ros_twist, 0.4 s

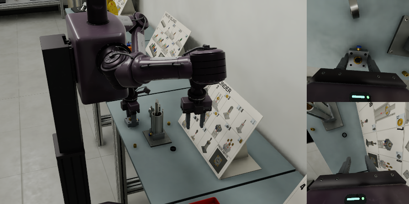R 369 -189 173, 0 0 -100, 98 -17 0, 44. L 199 143 15, 0 0 -100, 9 -100 0, 53. Base. Camera -151 -1211 966, 28 81 -52, 95 -32 0

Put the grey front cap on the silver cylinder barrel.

right_twist: {linear: {x: 0.000, y: 0.000, z: 0.000}, angular: {x: 0.00, y: 0.00, z: 0.00}}
right_gripper: {position: 0.044}
left_twist: {linear: {x: 0.047, y: -0.026, z: 0.137}, angular: {x: -0.01, y: 0.00, z: -1.37}}
left_gripper: {position: 0.043}
cmd_vel: {linear: {x: 0.000, y: 0.000}, angular: {z: 0.000}}
